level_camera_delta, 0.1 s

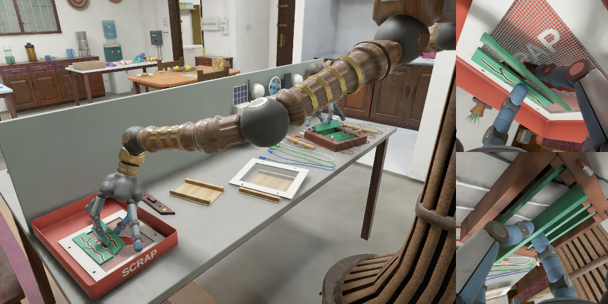R 512 510 1563, 17 90 -40, 44 -43 -79, 1, tips 0 -10 180, 125 0 172, 0 11 180, -128 0 171. L -367 562 739, -32 88 -36, 59 48 65, 21, tips 0 19 179, 146 0 157, 0 -21 178, -145 0 159. Base. Camera 1397, -1 39 92, 100 3 0

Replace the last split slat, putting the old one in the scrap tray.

R501501498500500501499t500507497i501500500m500490494r500500500 L506498506500500500506t500506503i499500501m500500500r498500499 B500500500
